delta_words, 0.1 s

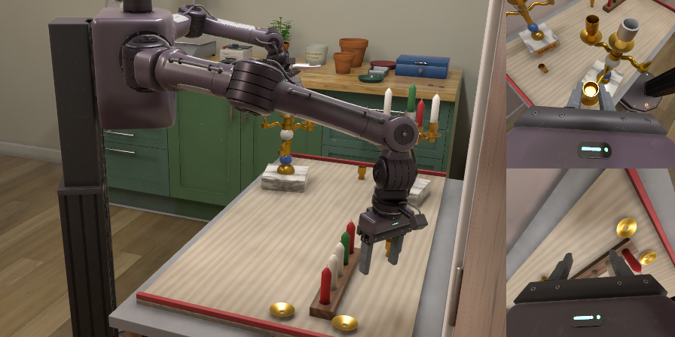R 269 607 1093, -5 100 7, -85 0 -53, 70. L 136 499 1931, 22 70 -67, -95 0 -31, 28. Base. Camera 729, 0 34 94, 100 -1 0

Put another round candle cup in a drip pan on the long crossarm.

R right 0 tipaway 0 L down 6 tipaway 0 close 9 B500500500
